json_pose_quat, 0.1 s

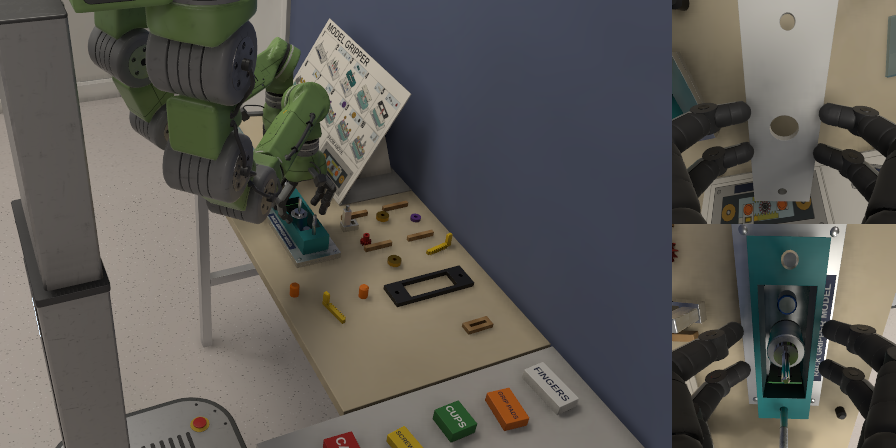R 382 115 66, 1 -2 -100, -100 -4 -1, 61, tips 18 -39 144, 18 38 143, -18 38 143, -18 -38 143. L 408 323 62, 1 0 -100, 26 97 0, 49, tips 18 33 134, 18 -32 133, -18 -32 133, -18 32 133. Base. Camera -191 -1096 1050, 38 70 -60, 90 -43 8
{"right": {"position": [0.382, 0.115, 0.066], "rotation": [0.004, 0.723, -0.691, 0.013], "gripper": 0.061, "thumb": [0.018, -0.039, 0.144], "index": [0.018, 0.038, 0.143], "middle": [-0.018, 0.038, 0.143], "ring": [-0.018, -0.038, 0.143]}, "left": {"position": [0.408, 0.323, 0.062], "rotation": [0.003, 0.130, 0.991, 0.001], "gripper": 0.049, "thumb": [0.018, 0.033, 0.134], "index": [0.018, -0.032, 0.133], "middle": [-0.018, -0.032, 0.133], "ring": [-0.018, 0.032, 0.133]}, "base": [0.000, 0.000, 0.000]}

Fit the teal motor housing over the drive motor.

{"right": {"position": [0.389, 0.073, 0.083], "rotation": [0.004, 0.791, -0.612, 0.013], "gripper": 0.063, "thumb": [0.018, -0.039, 0.142], "index": [0.018, 0.039, 0.143], "middle": [-0.018, 0.039, 0.143], "ring": [-0.018, -0.039, 0.143]}, "left": {"position": [0.434, 0.277, 0.086], "rotation": [-0.002, 0.309, 0.951, 0.000], "gripper": 0.034, "thumb": [0.018, 0.024, 0.130], "index": [0.018, -0.018, 0.128], "middle": [-0.018, -0.018, 0.128], "ring": [-0.018, 0.019, 0.128]}}
